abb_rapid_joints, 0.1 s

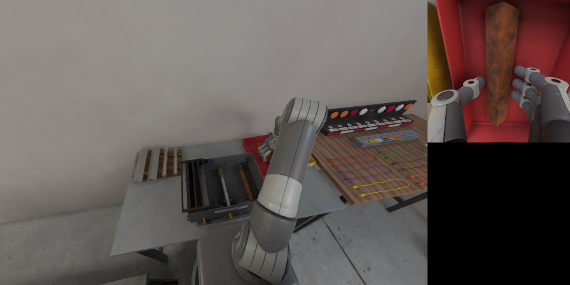R joints 35 47 0 87 -13 53 -144, 572 -350 13, 1 1 -100, -7 100 1, 58, tips 0 -42 175, 30 40 178, 0 40 178, -30 40 178. Torso joints 742. Base. Camera 20 142 788, 68 -12 -72, -18 -98 0
MoveAbsJ [34.7,47.3,0.0,87.1,-13.1,53.2,-143.6], vmax, fine, tool0;
g_MoveTo 58.2;
Set_thumb [0.0,-41.6,175.3];
Set_index [30.3,40.4,177.8];
Set_middle [0.0,40.0,177.9];
Set_ring [-30.3,40.0,177.9];
Set_torso [741.8];
Set_base [0.0,0.0,0.0];

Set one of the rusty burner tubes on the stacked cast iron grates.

MoveAbsJ [34.7,44.9,0.1,87.2,-14.0,56.1,-144.4], vmax, fine, tool0;
g_MoveTo 59.8;
Set_thumb [0.0,-42.6,175.4];
Set_index [30.3,40.1,177.9];
Set_middle [0.0,40.2,177.9];
Set_ring [-30.3,40.3,177.8];
Set_base [-0.1,0.0,0.0];
